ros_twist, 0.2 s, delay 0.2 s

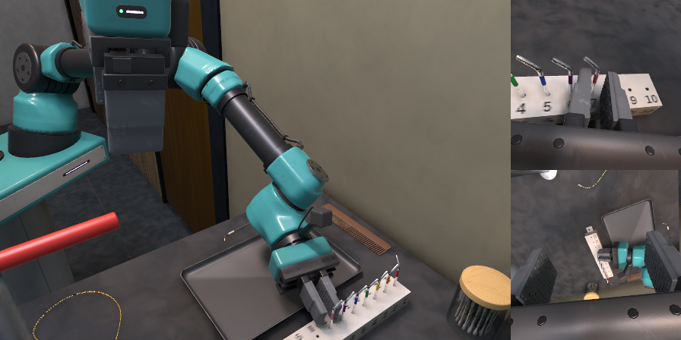R 753 -216 400, -9 -10 -99, -79 62 1, 94. L 910 -56 56, 74 -62 -27, -64 -76 0, 13. Camera 992 -433 530, -40 75 -53, 88 47 0

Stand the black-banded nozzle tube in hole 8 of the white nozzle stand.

right_twist: {linear: {x: 0.000, y: 0.000, z: 0.000}, angular: {x: 0.00, y: 0.00, z: 0.00}}
right_gripper: {position: 0.094}
left_twist: {linear: {x: -0.077, y: 0.136, z: 0.027}, angular: {x: 0.66, y: -0.38, z: -0.49}}
left_gripper: {position: 0.026}
